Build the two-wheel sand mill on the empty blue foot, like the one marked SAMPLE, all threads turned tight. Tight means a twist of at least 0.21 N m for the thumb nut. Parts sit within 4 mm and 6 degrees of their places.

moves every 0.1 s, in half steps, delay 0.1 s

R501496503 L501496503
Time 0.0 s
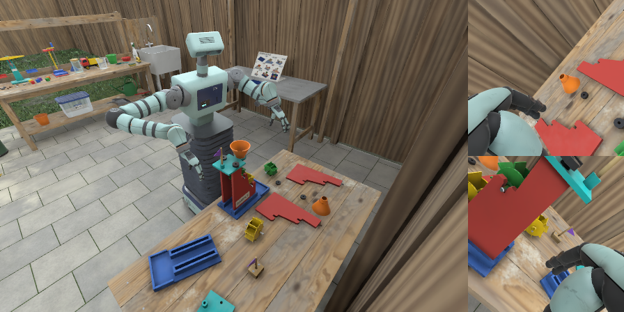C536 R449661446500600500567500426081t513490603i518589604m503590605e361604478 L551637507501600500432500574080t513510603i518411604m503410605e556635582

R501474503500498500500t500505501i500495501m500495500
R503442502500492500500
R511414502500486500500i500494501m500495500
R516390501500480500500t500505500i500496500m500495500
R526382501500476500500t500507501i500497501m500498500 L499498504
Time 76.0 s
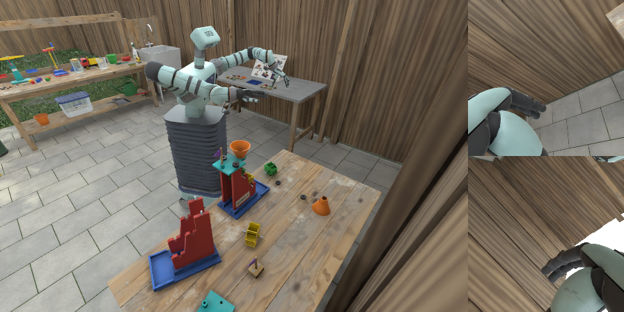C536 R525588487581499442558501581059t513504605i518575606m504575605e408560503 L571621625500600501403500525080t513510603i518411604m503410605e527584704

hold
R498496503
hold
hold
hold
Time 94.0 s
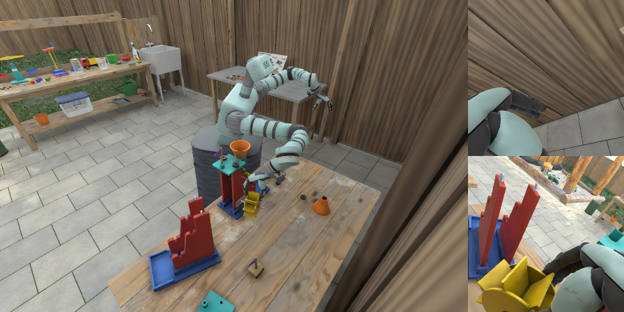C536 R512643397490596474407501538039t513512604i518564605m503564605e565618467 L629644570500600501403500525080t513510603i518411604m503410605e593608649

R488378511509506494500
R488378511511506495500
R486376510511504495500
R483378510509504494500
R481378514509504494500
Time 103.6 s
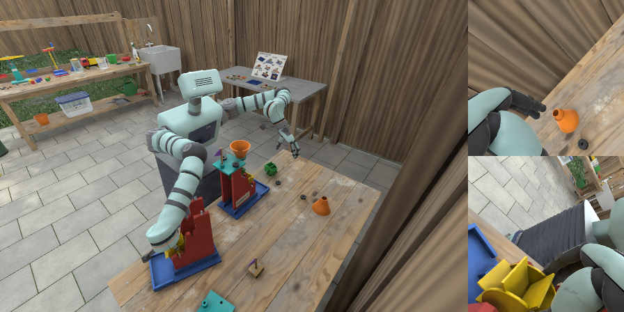C536 R439677367519598508455502589039t513512604i518563605m503563605e459609411 L554644460500600501427500568080t513510603i518411604m503410605e560608547

hold
hold
hold
R498496503
hold
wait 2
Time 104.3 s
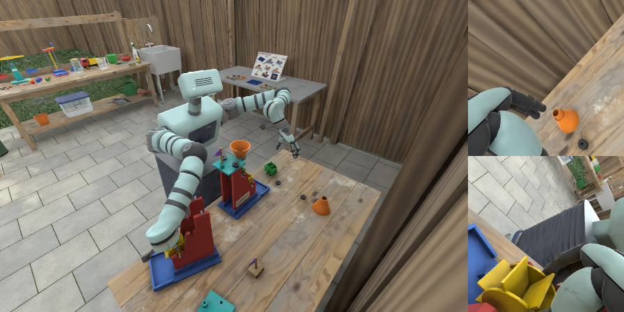C536 R439677368520598508455502589039t513512604i518563605m503563605e459609411 L554644460500600501427500568080t513510603i518411604m503410605e560608547

R498502503
R498508503t500513498i500492499m500495499
Rt500504500i500497500m500498500
Rt500499500i500501500m500501500
Rt500499500i500501500m500501500
Rt500499500i500502500m500502500
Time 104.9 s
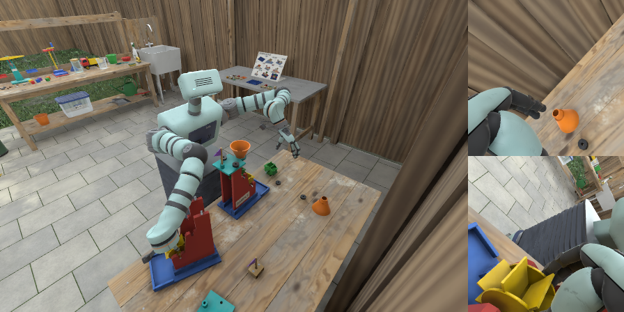C536 R439678368520598508455502589043t513510604i518565605m503565605e459610411 L554644460500600501427500568080t513510603i518411604m503410605e560608547

Rt500498500i500502500m500502500
Rt500497500i500503500m500503500
hold
Rt500499500i500503500m500503500
Rt500501500
hold
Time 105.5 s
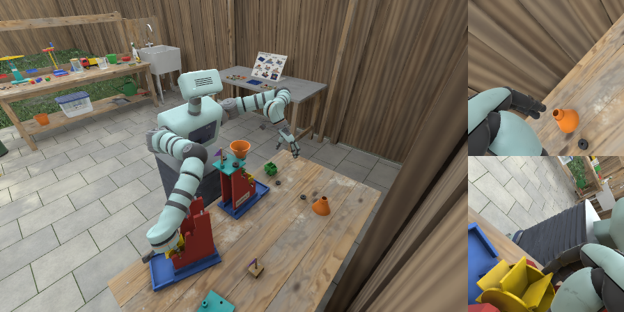C536 R439678368520598508455502589049t513508605i518569605m503569605e459610411 L554644460500600501427500568080t513510603i518411604m503410605e560608547

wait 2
R499492502
R497486501
R494478501
R493470500
R491460499
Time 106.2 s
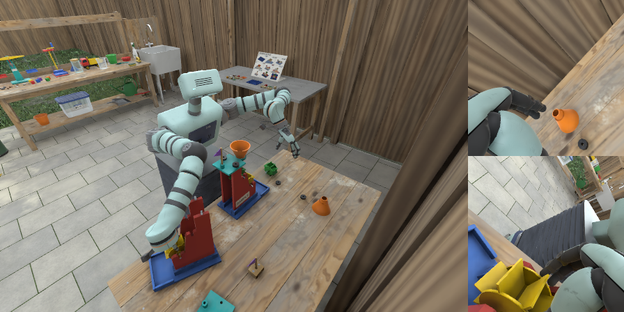C536 R439675368520598508455502589049t513508605i518569605m503569605e458607411 L554644460500600501427500568080t513510603i518411604m503410605e560608547

R491456499
R491458499
R491464499
R494478501
hold
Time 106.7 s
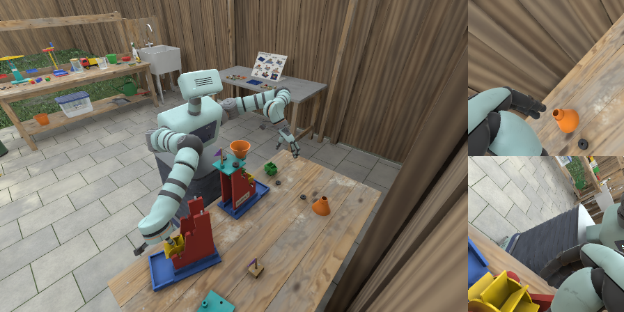C536 R437665367520598507455502589049t513508605i518569605m503569605e455600412 L554644460500600501427500568080t513510603i518411604m503410605e560608547

hold
hold
L508474496500510500500t500495501i500505501m500506500
L522458489500524500500t500489501i500511501m500511500
L543484483500538500500t500492501i500512501m500512500
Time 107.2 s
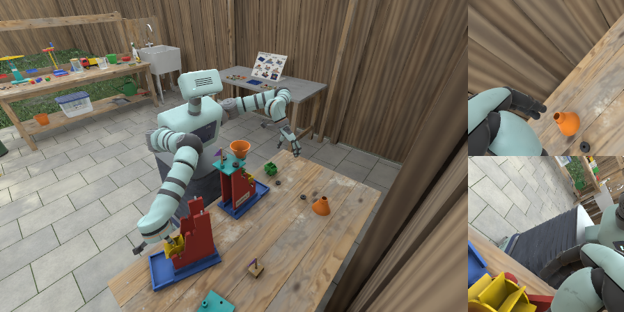C536 R437665367520598508455502589049t513508605i518569605m503569605e455600412 L557639459500600501433499574077t513506604i518417605m503416605e560608547

L557520484498550499500t500495500i500505500m500505500
L546546510498554499500t500496500i500503500m500504500
R499496502 L522560542498556499500t500495500i500502500m500501500
L502560560498556499500t500482500i500511500m500506499
L492556568500556500500t500497500i500501500m500501500
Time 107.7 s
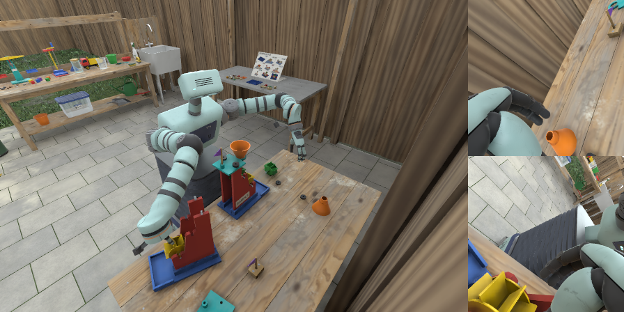C536 R437665367519598508455502589049t513508605i518569605m503569605e455600412 L566653466501600500483500599052t513491605i518428606m504425605e562621560

L484554569500556500500t500502500m500501500
L479552568500556500500
L474546569502556501500
L466540571502556501500
L457532573502556501500
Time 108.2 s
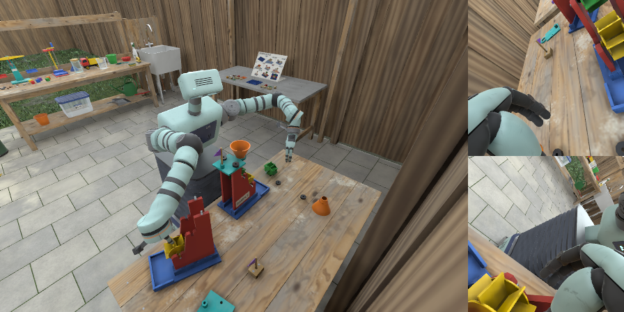C536 R437665367519598508455502589049t513508605i518569605m503569605e455600412 L560666483501600499530500595059t513497605i518425606m504425605e557625577

L451528571502558501500
L448532564502558501500
L453542557502554501500
L467550541502538501500
L482550519502520501500
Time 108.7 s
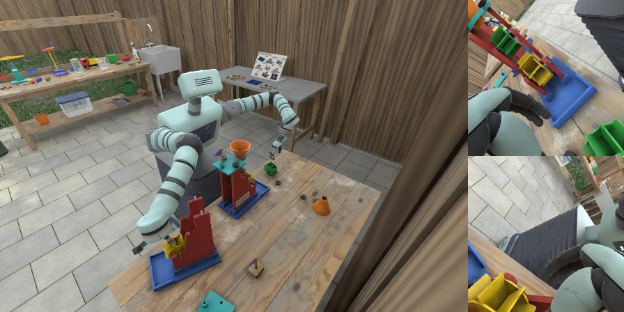C536 R437665367520598508455502589049t513508605i518569605m503569605e455600411 L549677498500600499570500571059t513497605i518425606m504425605e554626585

L490532508502508501500
hold
hold
hold
hold
hold
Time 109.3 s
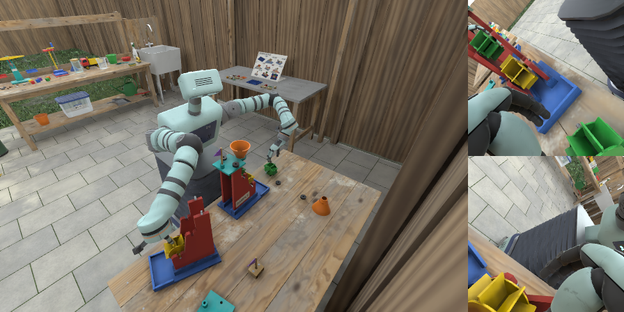C536 R437665367519598507455502589049t513508605i518569605m503569605e455600412 L548682499500600500573500569059t513497605i518425606m504425605e554628585

L498498499
hold
hold
hold
L499514502
L498532503
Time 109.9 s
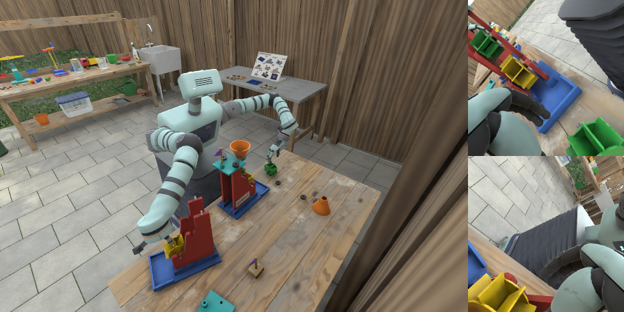C536 R437665367520598507455502589049t513508605i518569605m503569605e455600412 L548683499500600500573500569059t513497605i518425606m504425605e554629584

L496546502
L497552501
L499544502
L499532502
L497516501
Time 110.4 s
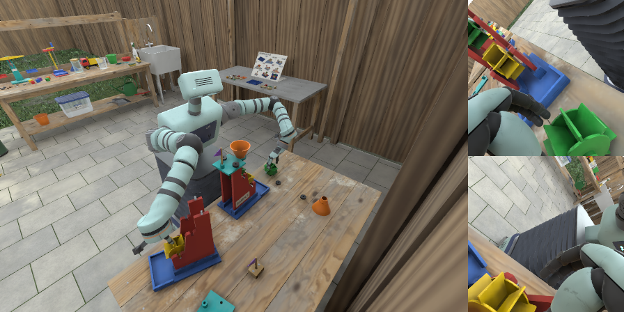C536 R437665367519598507455502589049t513508605i518569605m503569605e455600412 L548696499499600500573500569059t513497605i518425606m504425605e554637584

hold
hold
Lt500499500i500502500m500503500
Lt500496500i500504500m500505500
Lm500505500
Li500504500m500505500
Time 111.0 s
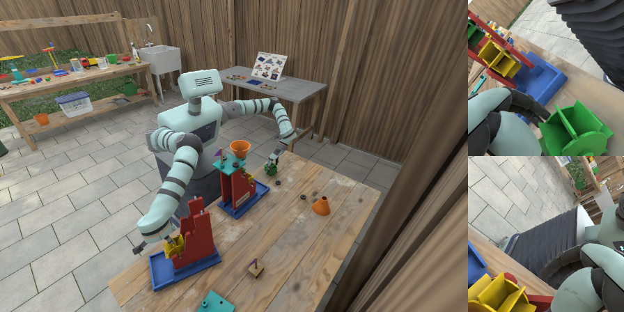C536 R437665367519598508455502589049t513508605i518569605m503569605e455600412 L548696499500600500573500569053t513494605i518428606m504429605e554637584

Lt500497500i500504500m500505500
Lt500496500i500504500m500505500
Li500505500m500505500
Lt500497500i500505500m500505500
Lt500496500i500505500m500505500
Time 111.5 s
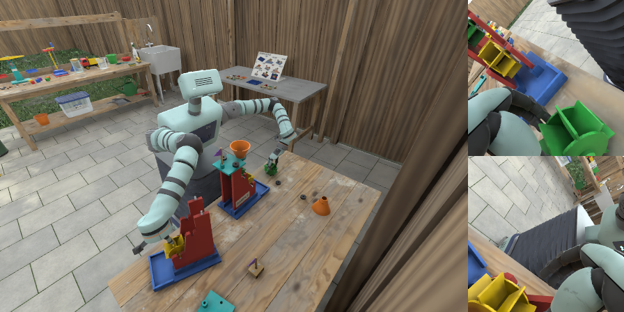C536 R437665367519598508455502589049t513508605i518569605m503569605e455600412 L548696499500600500573500569042t513490605i518434606m504436605e554637584

Lt500501500i500506500m500499500
Lt500499500i500501500m500501500
Lt500493499i500504499m500502499
Lt501485498i500507498m500505499
Lt501482497i500510498m500506499
hold
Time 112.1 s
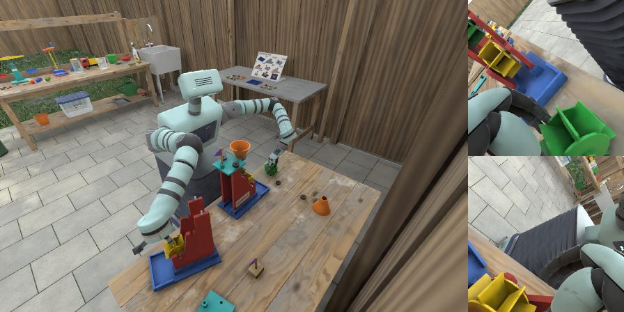C536 R437665367519598508455502589049t513508605i518569605m503569605e455600412 L548696499500600500573500569039t513489604i518437605m504437605e554637584

Lt501483497i499512498m500507498
L499492502
L499484502
L497474501
L496456502e502476497
